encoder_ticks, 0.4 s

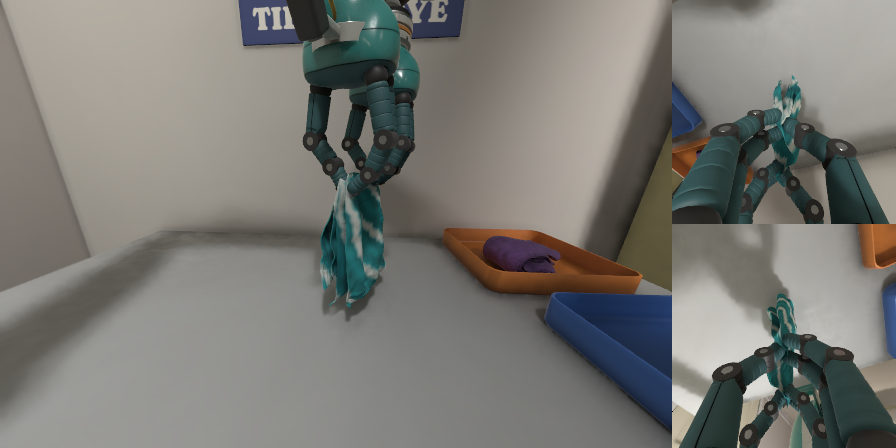R joints 115 38 -74 78 -76 94 -4, 519 -12 184, -8 4 -100, -36 -93 -1, 0, tips 0 -7 145, 12 6 146, -12 5 147. L joints 136 48 -99 107 -69 70 150, 441 20 185, 8 -3 -100, 36 93 0, 0, tips 0 8 145, 12 -10 147, -12 -7 147. Torso joints 428. Base. Head 6 17. Camera 195 10 208, 95 10 -29, 10 -99 0
3357,2482,1206,2930,1183,3116,2005,0,0,-7,145,12,6,146,-12,5,147,3595,2590,918,3265,1267,2841,3757,0,0,8,145,12,-10,147,-12,-7,147,428,0,0,2048,2114,2242

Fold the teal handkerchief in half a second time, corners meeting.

3364,2452,1217,2924,1179,3138,1853,0,0,7,137,12,-5,141,-12,-8,141,3636,2576,902,3297,1283,2833,3982,0,0,-8,137,12,2,141,-12,8,141,428,0,0,2048,2114,2242
